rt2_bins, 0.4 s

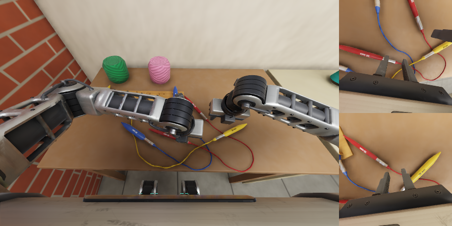R 367 -197 65, 28 -5 -96, -18 -98 0, 32. L 301 -66 58, 24 -24 -94, -23 -96 19, 36. Base. Head 0 54. Camera 113 0 451, 59 0 -81, 0 -100 0

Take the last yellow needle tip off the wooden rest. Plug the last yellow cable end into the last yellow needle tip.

0 136 200 143 128 121 158 180 161 199 130 136 128 137 171 128 128 128 128 128
